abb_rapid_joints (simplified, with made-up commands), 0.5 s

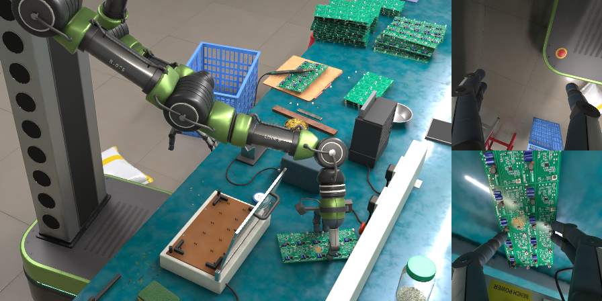R joints -9 50 33 -39 -72 -100, 752 -183 666, 0 1 -100, -46 89 1, 71, tips 0 -41 145, 12 47 146, -12 47 146. L joints -11 -30 114 9 -110 17, 243 180 539, 22 0 -98, -97 -9 -22, 126, tips 0 75 145, 12 -74 147, -12 -74 147. Torso joints 444. Camera 871 -1270 1809, -26 73 -63, 94 35 2
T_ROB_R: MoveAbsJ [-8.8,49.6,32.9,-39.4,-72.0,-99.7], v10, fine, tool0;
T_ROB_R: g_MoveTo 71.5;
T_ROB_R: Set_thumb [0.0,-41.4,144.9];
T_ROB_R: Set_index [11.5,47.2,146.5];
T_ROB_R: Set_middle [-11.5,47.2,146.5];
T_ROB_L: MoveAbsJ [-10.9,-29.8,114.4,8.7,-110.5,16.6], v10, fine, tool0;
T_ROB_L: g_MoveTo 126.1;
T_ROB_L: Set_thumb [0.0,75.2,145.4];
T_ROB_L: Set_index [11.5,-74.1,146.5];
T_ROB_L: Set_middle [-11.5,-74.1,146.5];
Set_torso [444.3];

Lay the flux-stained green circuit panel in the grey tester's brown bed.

T_ROB_R: MoveAbsJ [-9.1,43.1,48.2,-35.0,-71.9,-114.4], v150, fine, tool0;
T_ROB_R: g_MoveTo 56.7;
T_ROB_R: Set_thumb [0.0,-24.7,142.3];
T_ROB_R: Set_index [11.5,31.3,146.2];
T_ROB_R: Set_middle [-11.5,31.5,145.3];
T_ROB_L: MoveAbsJ [-10.8,-29.8,114.4,8.7,-110.4,16.5], v10, fine, tool0;
